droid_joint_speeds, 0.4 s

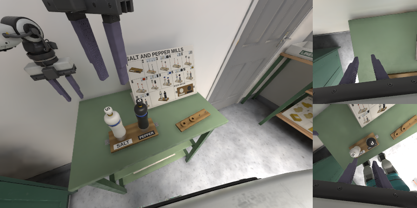R joints 139 1 -106 73 -40 94 96, 390 39 333, 0 0 -100, -49 -87 0, 47. L joints 108 34 -110 65 -73 89 -140, 580 280 141, 0 0 -100, 21 -98 0, 40. Torso joints 360. Base. Camera 148 -17 470, 68 -14 -72, -21 -98 0

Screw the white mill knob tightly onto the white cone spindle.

done
